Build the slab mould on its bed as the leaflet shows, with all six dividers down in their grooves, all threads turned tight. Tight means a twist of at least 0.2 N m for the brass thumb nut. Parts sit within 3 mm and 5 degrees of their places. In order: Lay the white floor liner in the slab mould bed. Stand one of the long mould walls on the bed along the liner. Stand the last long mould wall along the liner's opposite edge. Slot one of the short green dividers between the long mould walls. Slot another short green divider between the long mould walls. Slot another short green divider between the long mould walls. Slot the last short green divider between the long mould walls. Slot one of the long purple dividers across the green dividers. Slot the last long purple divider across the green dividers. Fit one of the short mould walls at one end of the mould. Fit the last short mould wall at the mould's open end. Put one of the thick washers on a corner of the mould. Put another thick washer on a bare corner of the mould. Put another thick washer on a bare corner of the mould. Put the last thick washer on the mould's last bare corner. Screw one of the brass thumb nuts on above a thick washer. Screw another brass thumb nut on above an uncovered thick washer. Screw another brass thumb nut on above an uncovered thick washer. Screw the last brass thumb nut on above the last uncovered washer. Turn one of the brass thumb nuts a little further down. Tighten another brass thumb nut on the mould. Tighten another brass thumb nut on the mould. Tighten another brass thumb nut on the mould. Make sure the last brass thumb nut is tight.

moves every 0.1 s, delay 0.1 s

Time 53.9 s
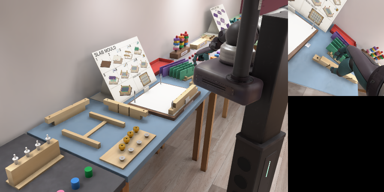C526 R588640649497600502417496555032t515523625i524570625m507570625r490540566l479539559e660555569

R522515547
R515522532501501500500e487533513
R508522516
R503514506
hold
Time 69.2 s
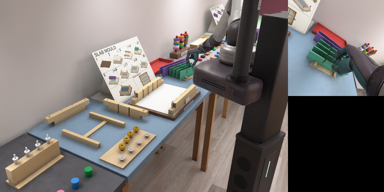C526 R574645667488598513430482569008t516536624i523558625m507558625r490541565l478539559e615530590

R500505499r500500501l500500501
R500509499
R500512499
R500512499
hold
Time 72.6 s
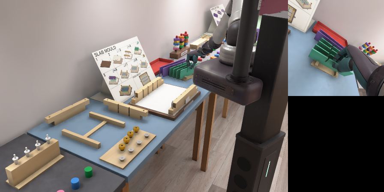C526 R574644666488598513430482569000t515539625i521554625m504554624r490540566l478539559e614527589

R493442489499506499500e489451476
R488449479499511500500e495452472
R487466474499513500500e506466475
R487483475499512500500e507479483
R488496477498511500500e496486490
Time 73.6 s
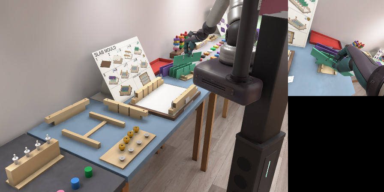C526 R564623648493599513457486589000t515539625i521554625m504553624r490540566l478539559e594501575

R478498458498525500500
R477498455498526500500
R476499454498526500500
R477499454498526500500
R477500455498526500500
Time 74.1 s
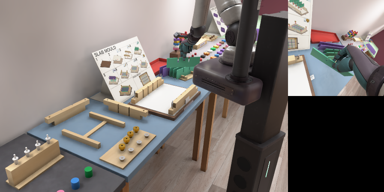C526 R556623631497599511489488599000t515539625i521554625m504553624r490540566l478539559e558496557

R478500457498525500500
R479500459498523500500
R479501460498522500500
R478504460498522501500
R477506461499523502500e436570401
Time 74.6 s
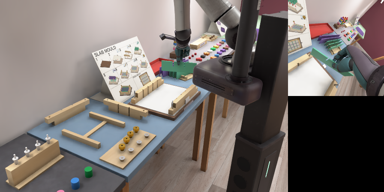C526 R546624610500600508529492595000t515539625i521554625m504553624r490540566l478539559e526507524

R480512467500519502500e454569420
R487520477500514501500e470558447
R495520487500508500500e484537476
hold
R500504498
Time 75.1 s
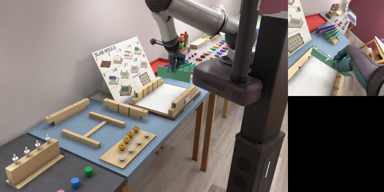C526 R540630600500600508547493588000t515539625i521554625m504553624r490540566l478539559e513528502

hold
hold
hold
hold
R502499501
R503499501
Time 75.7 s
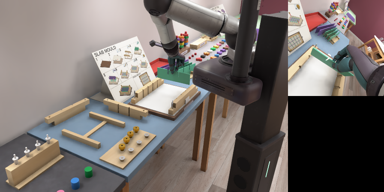C526 R540630600500600508547493588000t515539625i521554625m504553624r490540566l478539559e513528502

hold
hold
hold
R501503501498500502500
R501506502496499503500
R502509502496498503500
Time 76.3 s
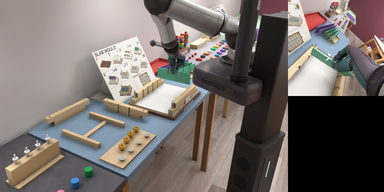C526 R540631600499600507547494588000t515539625i521554625m504553624r490540566l478539559e514526506

R502509501496498503500
R502510500
R501509500
R501507500
hold
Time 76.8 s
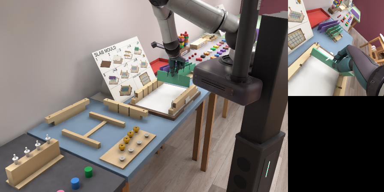C526 R540636601496600502546500589000t515539625i521554625m504553624r490540566l478539559e515523513

hold
hold
R502508500
R501517500
R501524500
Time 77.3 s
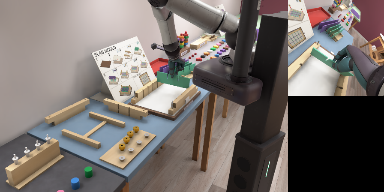C526 R540640601496600502546500589000t515539625i521554625m504553624r490540566l478539559e514524515

R501524500
R502520499
R502514499
R501508499
hold
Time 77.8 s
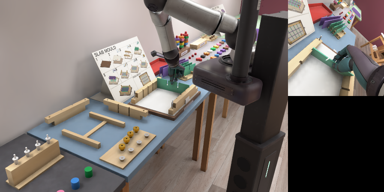C526 R540647601496600503546499589000t515539625i521554625m504553624r490540566l478539559e513529520

hold
Rt500502499i500499499m500499500
Rt500501500i500499500m500499500
Rt500499500i500501500m500501500
Rt500497500i500503500m500503500
Rt500497500i499504500m499505500
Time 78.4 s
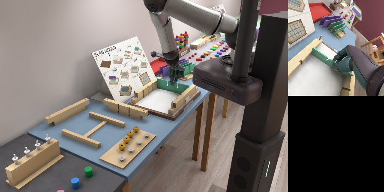C526 R540647601496600502546500589004t515536625i521556625m504555624r490540566l478539559e513529520

R502497500
R502484500t500498499i501502500m501501500
R502469500i502501500m502501501
R501460500i503501500m502501501
R501461500m502502501
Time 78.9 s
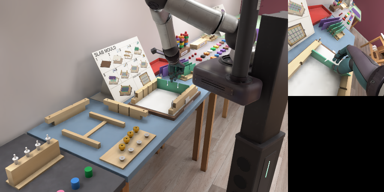C526 R540639601496600502545500589010t515534624i522559625m505558625r490540566l478539559e514524515

R501473500
hold
hold
hold
Rt500495500i501506500m500506500
Rt500483500i500518500m500518500
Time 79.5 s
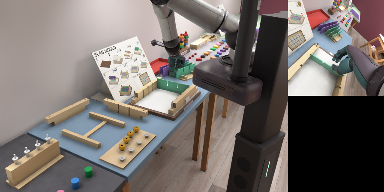C526 R540632601496600502546500589013t514533624i523560625m506560625r490540566l478539559e516521511

Rt501471500i500523500m500529500
Rt501464500i500536500m500534500
Rt501472500i500529500m500530500
Rt500482499m500519500
Rt500491498i500509498
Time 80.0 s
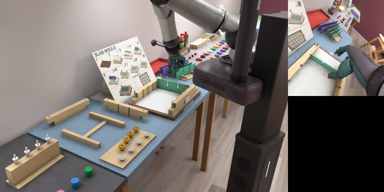C526 R540632601496600502546500589093t515493625i524601626m506601626r490540566l478539559e516521511

hold
hold
R507501512501494499500t500509501i500493501m500495500
R513503524502487499500t500517501i500488501m500489499
R519504537502481498500i500487501m500489500
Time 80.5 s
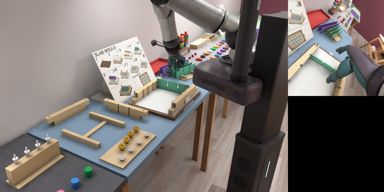C526 R541633603497600503542499591095t515493624i524601625m506603626r490540566l478539559e518517519

R521503543503478499500t499512500i500489500m500489500e552464590
R521503547503476499500t499514500i500489500m500488500e557476585
R521503550504473500500t500515500i500489500m500488500e562486580
R523504553504472500500t500514500i500489500m500488500
R525505555504471500500t500511500i500489500m500488500
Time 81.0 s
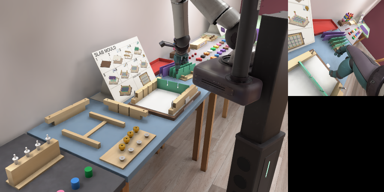C526 R549635623499600506508494600053t515516624i524583626m506584625r490540566l478539559e542507557

R526506555504470501500t500509500i500488500m500488500
R526506555504470501500t500508500i500487500m500488500
R526505553504472501500t500509500i500487500m500488500
R524504549504474501500t500508500i500494500m500488500
R522505544503476501500t500503500i500494500m500494500e586525529
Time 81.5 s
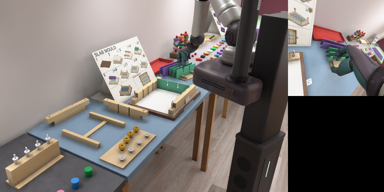C526 R560638650494599511461488591018t515531624i524563626m506564626r490540566l478539559e580511582

R521505541503478502500t500503500m500496500e577529522
R520505539503480502500t500503499i500495499m500498499r500500499e553532518
R519506536503482501500t500502500i500498500m500499500r499500500e526532516
R515511530502484501500r499500500e508532515
R512515523501487500500i500501500r500500501
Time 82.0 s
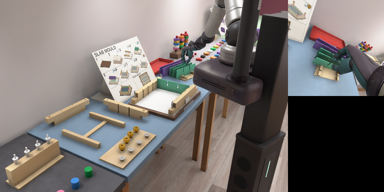C526 R567640666489599512437484576010t515534624i524559626m506560625r490540566l478539559e600524590

R508514514501491500500r501500500
hold
hold
hold
hold
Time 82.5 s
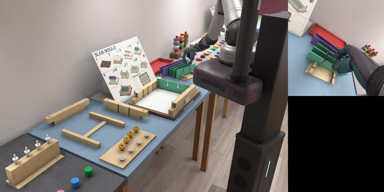C526 R570644672488598512430483569011t515534624i524560625m506560626r491540566l478539560e600530593

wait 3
R499499498
hold
R499499498
hold
hold
R500505498
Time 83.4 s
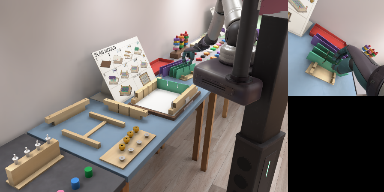C526 R569644671488598512430483569011t515534624i524560625m506560626r491540566l478539560e600530593

R500511498
R500516498
R500516498
R500510499
hold
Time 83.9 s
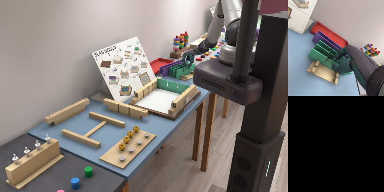C526 R569650671488599512430483569011t515534624i524560625m506560626r491540566l478539560e601534594

hold
hold
Rt501506500i498498500m499496499
hold
Rt501506499i498498500m499496499
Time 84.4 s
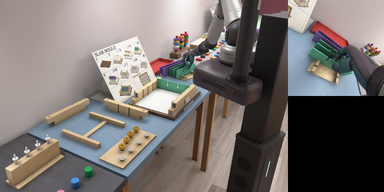C526 R569650671488598512430483569005t515538625i522558625m506557625r491540566l478539560e601534594

Ri499497500m499496499
Rt500504499
Rt500505498i499496499m499496499
Rt500507498i499495499m499496499
Rt500508497i499494498m499495498
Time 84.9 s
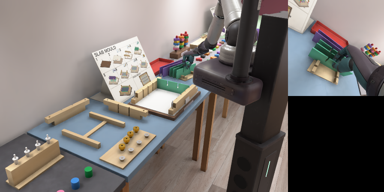C526 R569650671488598512430483569001t515540624i521556625m504555625r491540566l478539560e601534594

Rt500510497
Ri500494498m500494497
hold
hold
R500485499
R500469499
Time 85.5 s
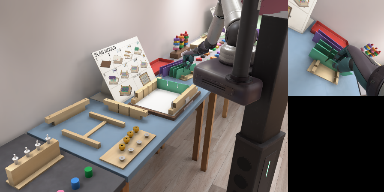C526 R569648671488598512430483569000t515540624i521554625m503554625r491540566l478539560e601534594

R500450499
R499442495500501500500e493457481
R494442486500506500500
R488450474499512500500
R484467466499515500500
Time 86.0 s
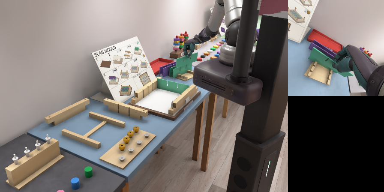C526 R567625666489598513436482575000t515539624i521554625m503554624r491540566l478539560e598514585

R482484463498516500500
R483497462498516499500e484476482
R481501459497517499500e454477481
R479501454497519499500e430478476
R478499451498521500500
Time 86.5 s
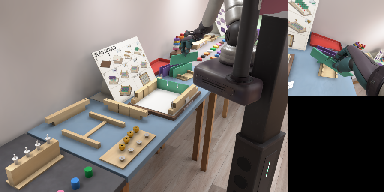C526 R560623650492599512455486588000t515539624i521554625m503554624r491540566l478539560e585501575

R477498448499524500500
R477498446499525500500
R476498446498525499500
R476499447498525499500
R476499448498524500500
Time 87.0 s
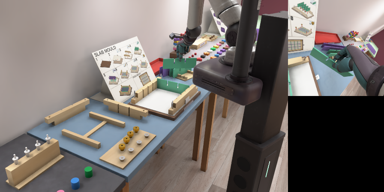C526 R549623624497599511494489599000t515539624i521554625m503554624r491540566l478539560e551497554

R477499449499524500500
R477499450499523501500
R477499450499523501500
R476501449499524501500
R474504447499525501500e454568384
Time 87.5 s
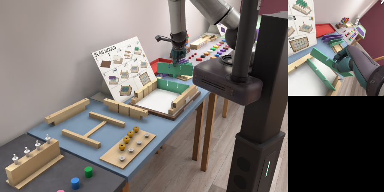C526 R540624601500600508529492595000t515539624i521554625m503554624r491540566l478539560e524508515

R475510452499522501500e469570399
R482518465500516501500
R491521481500510501500
R497515493
R499506498
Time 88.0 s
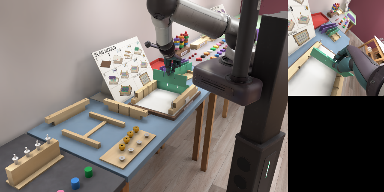C526 R533630589500600508547493588000t515539624i521554625m503554624r491540566l478539560e515530487

hold
hold
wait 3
R503499501
hold
hold
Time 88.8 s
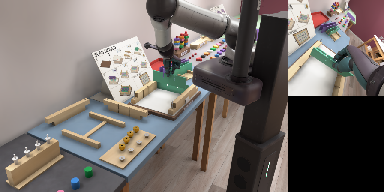C526 R533630589500600508547493588000t515539624i521554625m503554624r491540566l478539560e515530488

hold
R501506501500499499500
R500512501500498499500
R500514501
R500512501
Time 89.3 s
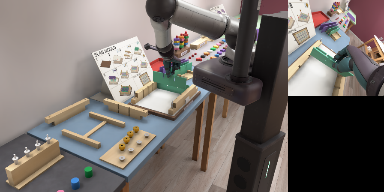C526 R533634589501600508546493589000t515539624i521554625m503554624r491540566l478539560e514532489

R501507500499499500500
hold
hold
R502500500
hold
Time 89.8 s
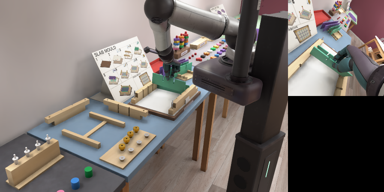C526 R533636590501600507545493589000t515539624i521554625m503554624r491540566l478539560e513533490

hold
R501497500500500499500
R501494500499500498500
R500492500498500497500
R501493500497500496500
R501495500
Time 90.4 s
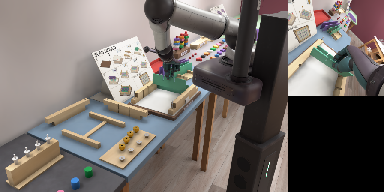C526 R533634590504600506545493589000t515539624i521554625m503553624r491540566l478539560e514533489

hold
hold
hold
R501500499501499502500
R501501499502499504500
R502504499502500504500
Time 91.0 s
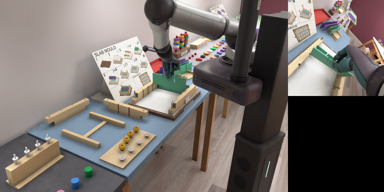C526 R533634589504600505544494590000t515539624i521554625m503553624r491540566l478539560e514532489

R502506499
R502505499
hold
hold
R502500500
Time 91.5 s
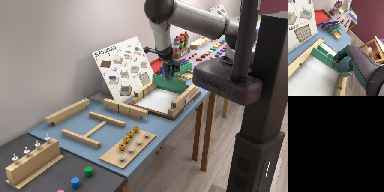C526 R533635589502600506545494589000t515539624i521554625m503553624r491540566l478539560e514533490

hold
hold
hold
R501508500
R501518500
R501525500
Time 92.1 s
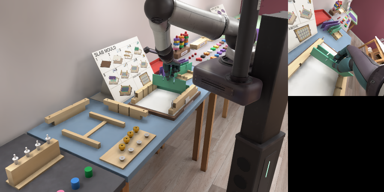C526 R533637589502600506545494589000t515539624i521554625m503553624r491540566l478539560e513534491

R501525501
R502520500
R502515500
hold
hold
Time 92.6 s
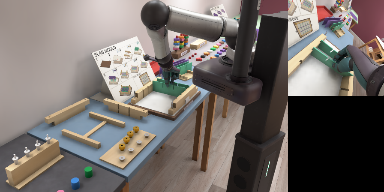C526 R533647589502600506545494589000t515539624i521554625m503553624r491540566l478539560e510540494

hold
R501501500t499502499i500498499m501499499
Rt500501500i500499500m500499500
Rt500499500i500501500m500501500
Rt500497500i500503500m499503500
Ri499504500m499504500
R501497500
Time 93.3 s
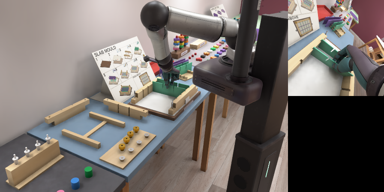C526 R533647589502600506545494589004t515537625i521556625m503555624r491540566l478539560e510540494

R501483500t500498500i501502500m501501501
R502469500i502501500m503501501
R502460499m502501501
R502461499i502500500m502502500
R501473500i501500500m502501500
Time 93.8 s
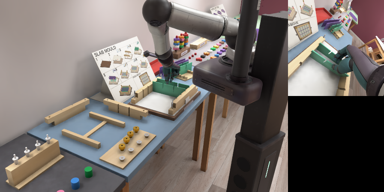C526 R533637589502600506544494589009t515535624i522559626m504558625r491540566l478539560e514532490

R502487500501500500500
hold
hold
hold
Rt500488500i500512500m500512500
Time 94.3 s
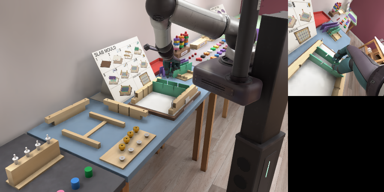C526 R533632589502600507544493589010t515535624i523559626m506559625r491540566l478539560e515531489

Rt500476500i500524500m500523500
Rt500466500i500528501m500534500
Rt501464499i500536499m500531502
Rm500526499
Rt500486498m500515499
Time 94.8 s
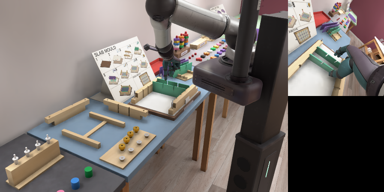C526 R533632589502600507545493589086t515496625i524598627m507596627r491540566l478539560e515531489

hold
hold
hold
R506500513500494500500t500512501i500489500m500488500
R512502528500488500500t500516501
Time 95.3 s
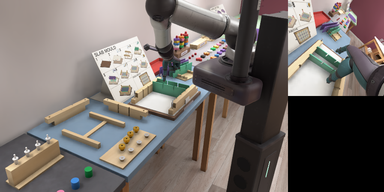C526 R534632591502600507541493591090t515494624i523597626m507600625r491540566l478539560e515530491

R519504543501483499500t500515501i500489500m500488500
R522505551502480499500t500512500i501490500m500488500
R522504554502477500500t500513500i500488500m500488500e537459609
R522503556502476500500t500513500i500489500m500488500e549467608
R522503557502475501500t500511500i500489500m500488500e558477600
